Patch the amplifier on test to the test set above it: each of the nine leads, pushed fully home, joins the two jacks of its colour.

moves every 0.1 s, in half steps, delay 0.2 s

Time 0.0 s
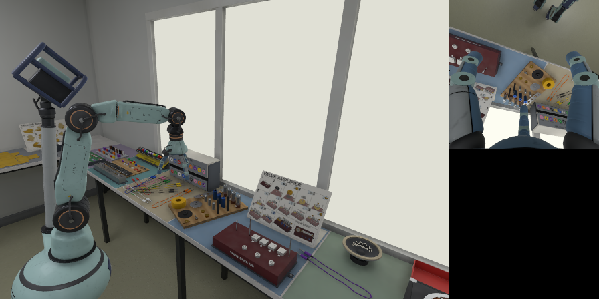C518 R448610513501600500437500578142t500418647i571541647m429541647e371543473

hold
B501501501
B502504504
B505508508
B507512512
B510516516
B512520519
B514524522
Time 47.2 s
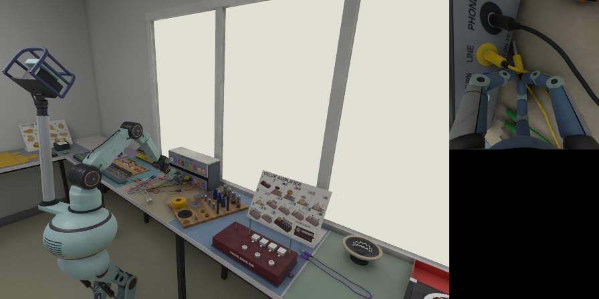C518 R417708685551579534435562456010t500475646i507500642m492499642e360590618

hold
hold
hold
hold
hold
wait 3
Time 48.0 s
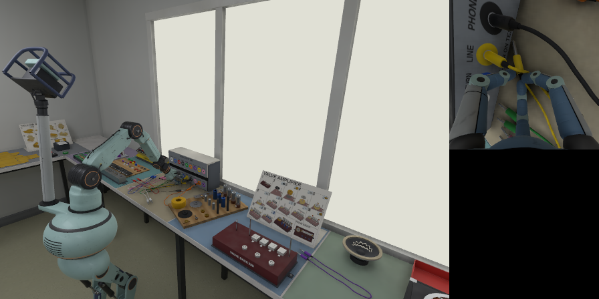C518 R417708685551579534435562456010t500475646i507500642m492499642e360590618

hold
hold
hold
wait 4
R498500500
R496502500
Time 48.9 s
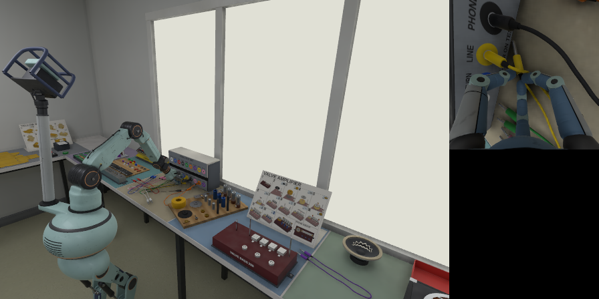C518 R417708685551579534435562456010t500475646i507499642m492499642e360590618

R490502498
R482502496
R476500494
R474502492
R474502490
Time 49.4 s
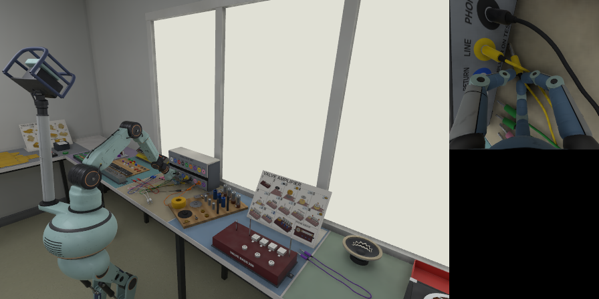C518 R414708684551579535435562455010t500475646i507498642m493498642e358588618

R474500492t500501500
R478500494t500502500
R486500496t500503500
R494500498
Rt500503499
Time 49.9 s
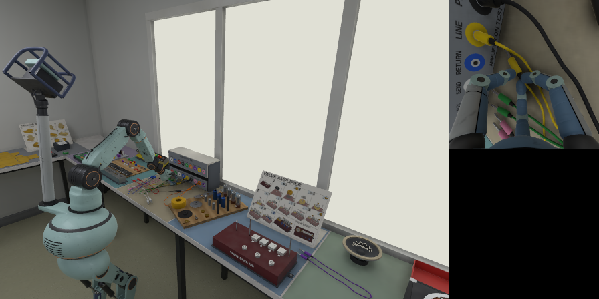C518 R408708682551579535435562455010t500476647i507499642m493498642e355586618

hold
hold
hold
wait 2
Rt500504500i513512505m487514505
R500498500t500505500i515514506m485516506
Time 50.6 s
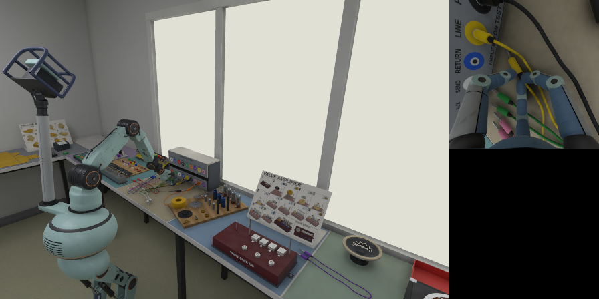C518 R407708682551579535435562455009t500477647i507499642m493498642e355586618

Rt500505500i516515506m484517506
R498500498t500501500i512513504m487514504
R498500498t500499500i509512504m489513504
Ri508511503
R498502500i506510503
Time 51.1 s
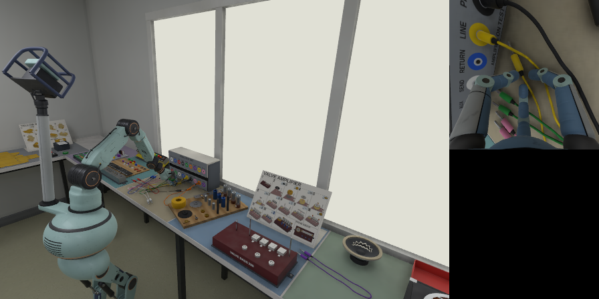C518 R408706682551578535435562456025t500481646i520509646m482510646e355585617

R500502500500504500500
R502502504500514498500i503508502m494508503
R504502508500526498500
R506504512500536500500i501505502m495504503
R508508512500538500500i500503501m496503503
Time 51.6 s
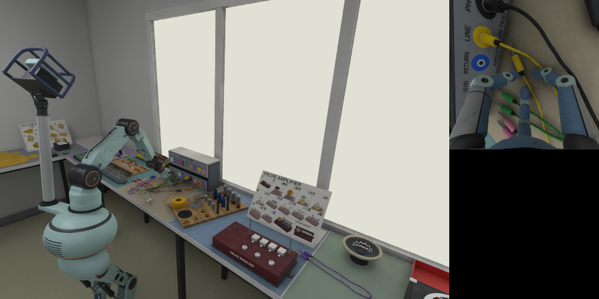C518 R408705682554578531433563460031t500480647i522514648m480515647e353586618

R508512510500530502500i498502501m497501502
R506518508500518502500i497501500m498501502
R506520504i496501500m498501502
R506520504i496502500m498502502
Ri496504501m498504502
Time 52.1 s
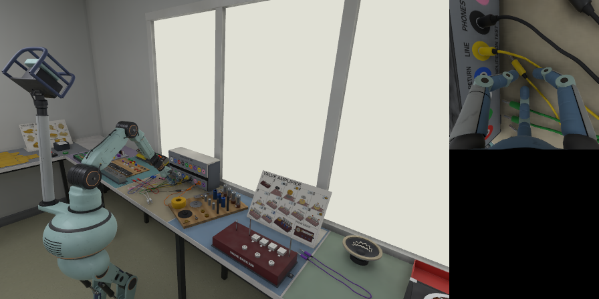C518 R409706684560578517425562478027t500480647i521510647m481510647e352591622

Rm498505502
Rm498506502
Rm498507502
Rt500495500i490496500m509497500
Ri480490490m521490490
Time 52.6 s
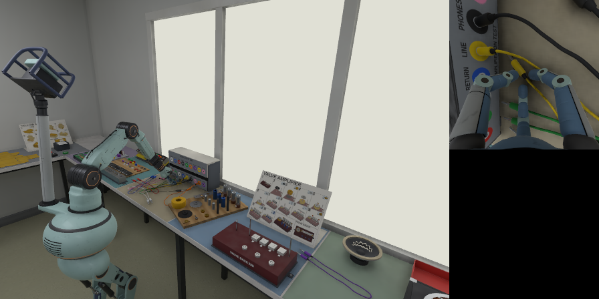C518 R409707684560578517425562479022t500480647i517508646m482508646e352591622

Ri482492491m519491491
Ri491496495m508497497
Ri487496493m513497494
Ri486496493m514497494
Ri485495491m514496493
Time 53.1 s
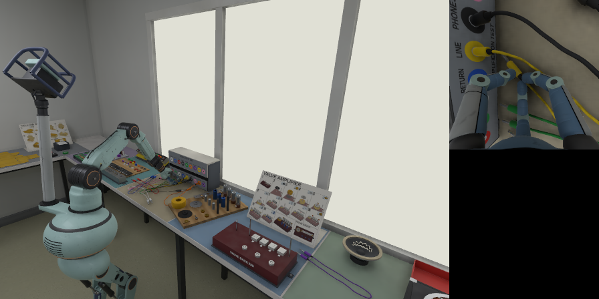C518 R410708684560578517425562478010t500475646i507500643m493500643e352592623

Ri485495491m514496493
Ri485495492m514496493
hold
hold
hold
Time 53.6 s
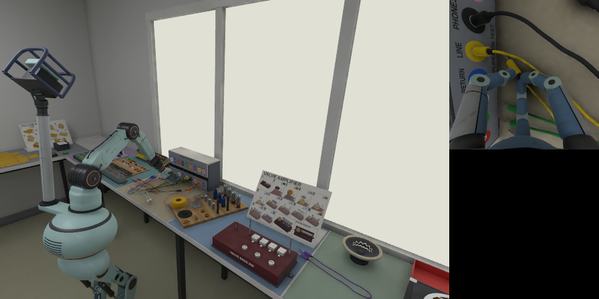C518 R410708684560578517425562478009t500475647i506497643m494497644e352592623

Ri490500492m511500492
Rt500502500i486501490m515501490
Rt500503499
Rt500503499
Rt500503499i486499491m514499491
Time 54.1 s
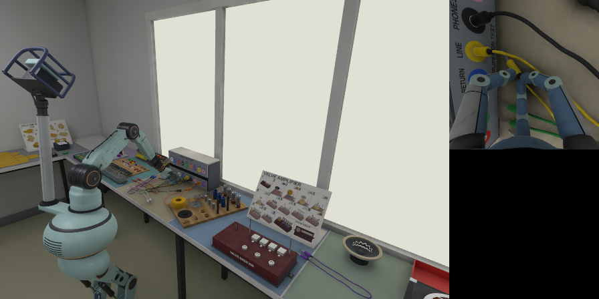C518 R410708684560578517425562478008t500477646i506499642m494499642e352592623

Rt500502499
Rt500501499
hold
hold
hold
R498496498
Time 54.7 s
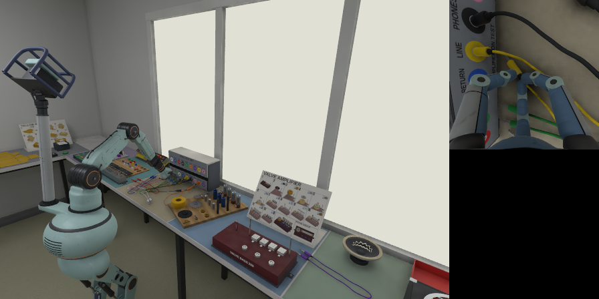C518 R410708684560578517425562478007t500477645i506499642m494499642e352592623

R494492498498500502500
R486484496498494504500t500498502
R478476492498486506500t500497502
R472464488498478508500t500496503
R472452484498472508500
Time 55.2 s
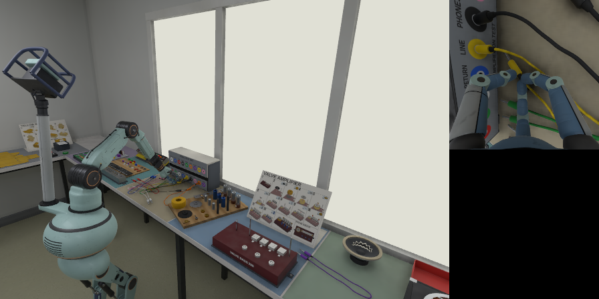C518 R406704683556581520424559472009t500475647i506499642m494499642e351588620

R490436476502472508500t500500499
R516424466504476508500
R544414454506480504500
R563410443510484500500
R575414435510486498500
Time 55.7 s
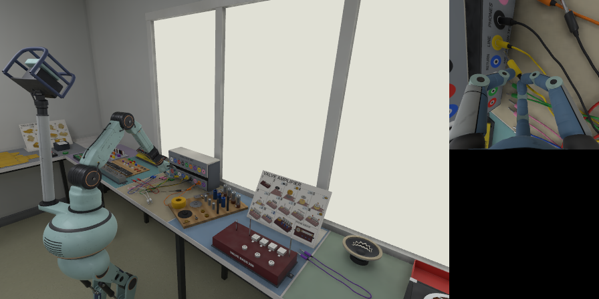C518 R410684675546582535430557458009t500474647i506499642m494499642e352570606

R581424433508488496500
R581442435506492496500
R581458435506494494500
R577474439504492496500
R574490447504488496500
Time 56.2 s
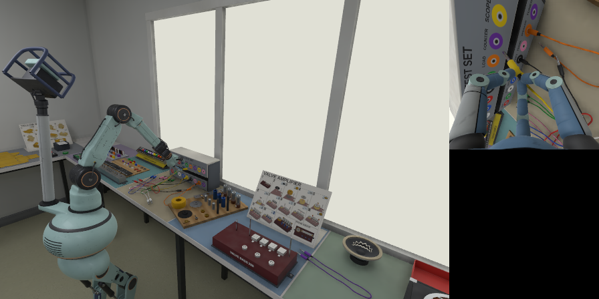C518 R429668659545577544436563456009t500474646i506499642m494499642e357559588

R560506463502484496500
R538520486502482498500
R522524498502482498500
R512518502502488498500
R504510502500494500500
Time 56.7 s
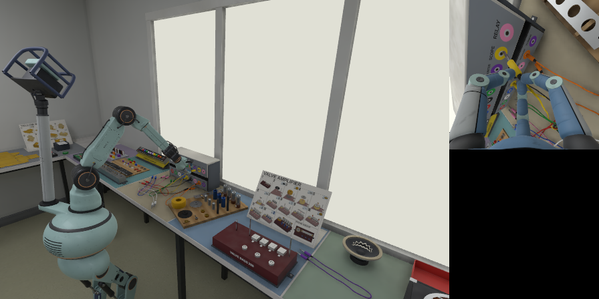C518 R442670651540575552445565448009t500474646i506499642m494499642e366562585

R500506502
R500502502500498500500
hold
hold
hold
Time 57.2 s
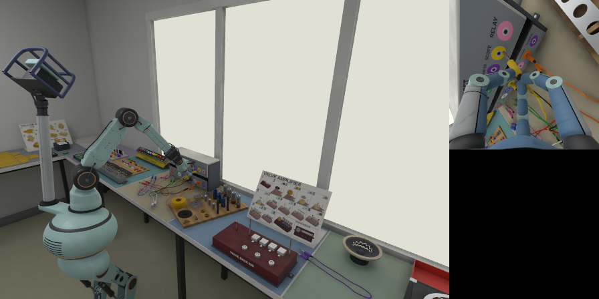C518 R443672652538575554447565446009t500474646i506499642m494499642e368563585

hold
Rt500501500i488498492m512497492
Ri482496485m518496485
Rm518496486
Rt500501500i482497487
Rt500503500i483498489m516498489
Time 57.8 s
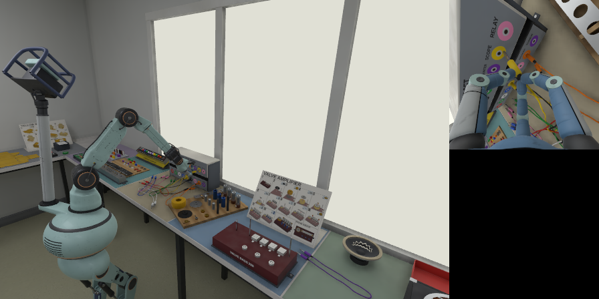C518 R443672652538575554447565446009t500475647i506498640m494498640e368563585

Rt500504499
Rt500505499
hold
hold
R502502498504496500500
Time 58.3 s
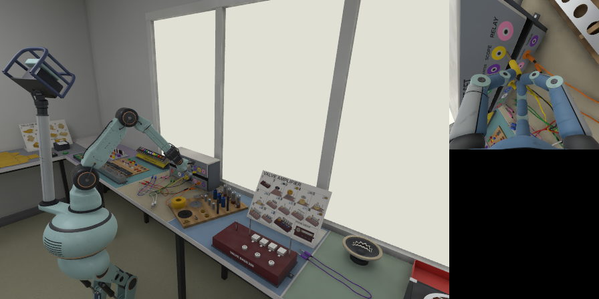C518 R443672652538575554447565446007t500477647i506498640m494498640e368563585

R502502498508490498500
R502506498512484494500
R504508498516480488500
R506510500516484486500
R506508504514488486500
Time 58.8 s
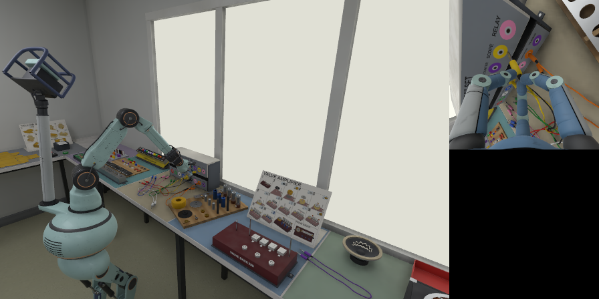C518 R443673652535569564456572447007t500477647i505498640m494499640e371565584

R508504510508492490500
R510502512
R508500510502500498500
R508500508t500497500
R508500508500500500500t500495500
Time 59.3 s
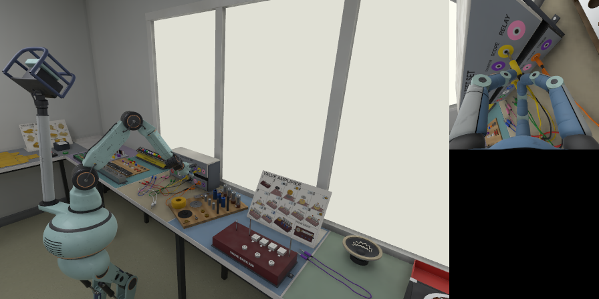C518 R445674653536562570464578449006t500478646i505499640m494500640e374568584

R508500508t500494500
Rt500498500
Rt500501500
Ri485495489
R504502504
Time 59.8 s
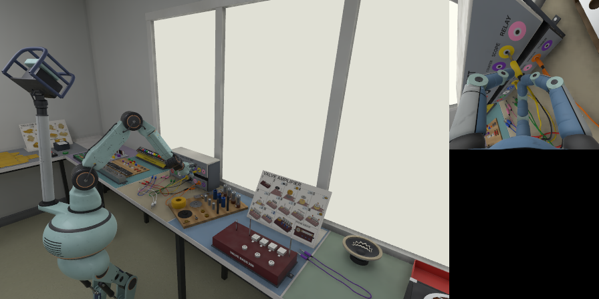C518 R445674653536561570465579449010t500473646i504500640m493500640e375568584

R500502500
R492500492
R486500486t500501500
R486500484t500502500
R492500490t500503500
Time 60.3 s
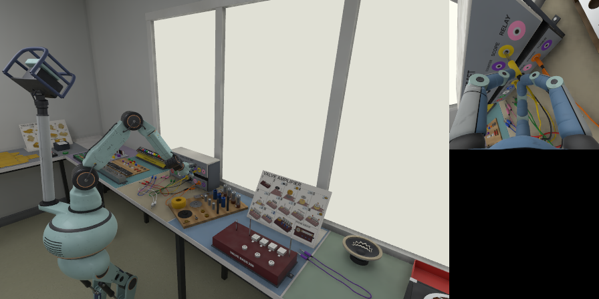C518 R444674652536561570465579450009t500474646i505498639m494499639e374567584

R496500494t500505499
R498500498t500505499
Rt500505498
hold
hold
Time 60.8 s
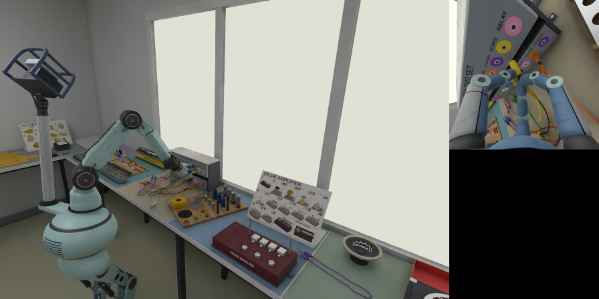C518 R442674650536561570465579450007t500477647i505498639m494499639e373566583

hold
hold
hold
hold
hold
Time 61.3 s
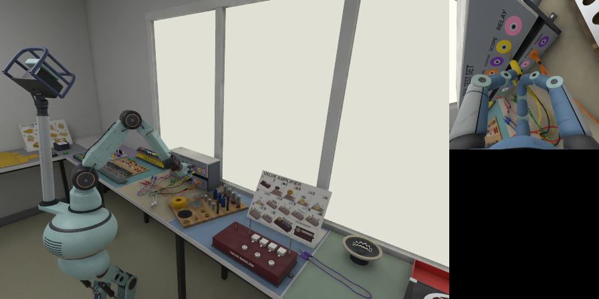C518 R442674650536561570465579450006t500478646i505498639m494499640e373566583

R502500502502500498500
R506500506504500496500
R510502510506498496500
R512500514506498496500
R512500514
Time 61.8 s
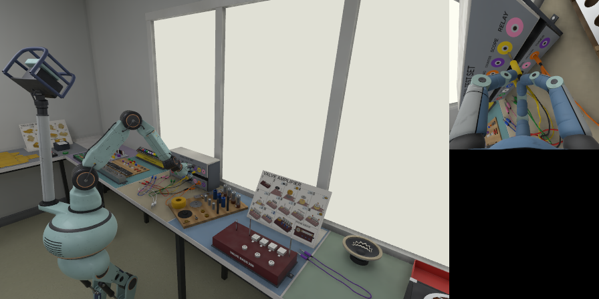C518 R444674652537558572467581452006t500478646i505499639m494499640e374567584

R510500512
R508500508
R506500506
hold
hold
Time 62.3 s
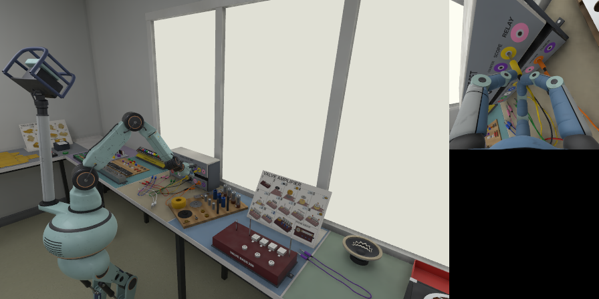C518 R446674654537557573467582452006t500478646i505499639m494499640e376569585

hold
R500500500500512500500
R500500502500522500500
R498500502498520500500
R500500502498514500500
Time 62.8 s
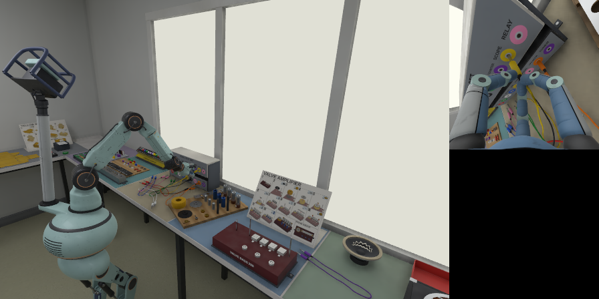C518 R446674655544557569463582456006t500478646i505499639m494499640e374568586

R506500508t500496501
R514498514t500494502
R518496518t500492502
R520496522t500496501
R520496524t500501500
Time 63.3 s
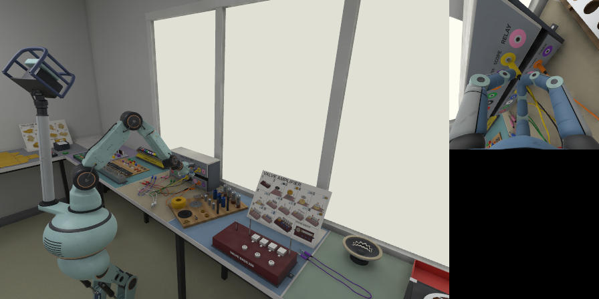C518 R448674657547558566461581457010t500472647i505499639m494499639e373569588

R524498528t500503499
R526500528
R524496528
R530496534t500501500
R534496540
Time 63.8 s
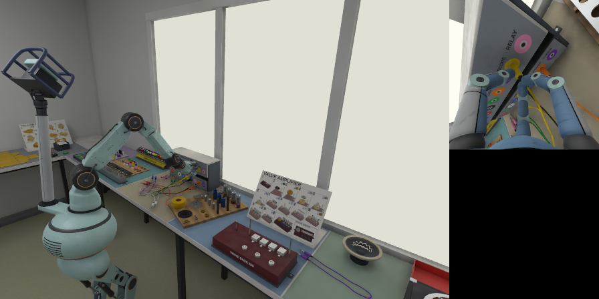C518 R450673659547558566461581456010t500474647i505503639m493504639e374571589

hold
R528502534
R516508518
R504514504
R500514502
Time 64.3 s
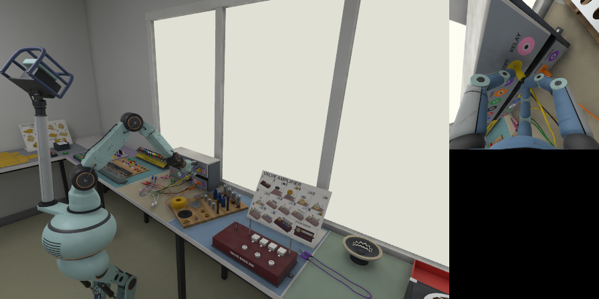C518 R451672660547559566461581456012t500475647i505506639m493506639e374570589

R502508504
Ri484496490m517496491
R506502506
Rm517498491
hold
Rt500505500i505507506m495507506
